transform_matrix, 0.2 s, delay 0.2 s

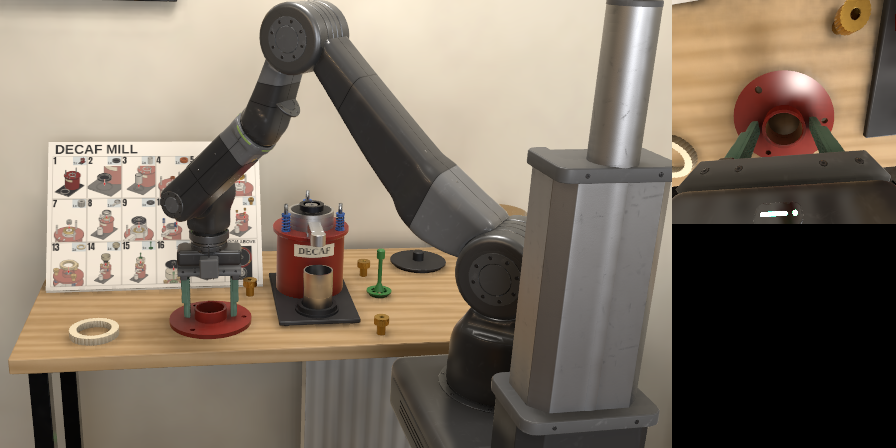R 466 391 24, 0 0 -100, -6 -100 0, 72. Base. Camera -926 435 652, 93 -18 -32, -18 -98 3
matrix: 0.998 -0.060 0.004 0.466 -0.060 -0.998 -0.002 0.391 0.004 0.002 -1.000 0.024; gripper: 0.072
base: 0.000 0.000 0.000

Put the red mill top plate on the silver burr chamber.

matrix: 0.998 -0.059 0.005 0.465 -0.059 -0.998 -0.001 0.391 0.005 0.001 -1.000 0.023; gripper: 0.048
